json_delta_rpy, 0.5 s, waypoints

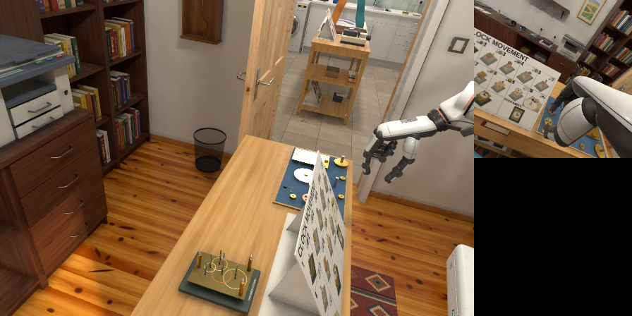R 402 -213 1034, 6 16 -99, 99 11 8, 22, tips 21 36 176, 21 97 178, 9 62 106, -14 57 94, -31 55 84. Base. Camera 445 685 1537, 35 -77 -54, -87 -47 10

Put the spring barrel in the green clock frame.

{"arm": {"position": {"x": 32.1, "y": -104.1, "z": -9.7}, "rotation": {"roll": -9.1, "pitch": 14.0, "yaw": -28.0}, "thumb": {"thumb_x": -0.4, "thumb_y": 0.6, "thumb_z": 0.2}, "index": {"index_x": -0.3, "index_y": 0.4, "index_z": 0.0}, "middle": {"middle_x": -0.2, "middle_y": 0.0, "middle_z": 0.2}, "ring": {"ring_x": -0.1, "ring_y": -0.3, "ring_z": 0.5}, "little": {"little_x": 0.3, "little_y": -0.1, "little_z": -0.1}}, "base": {"forward": -0.1, "left": 0.0, "turn_left": 0.0}}
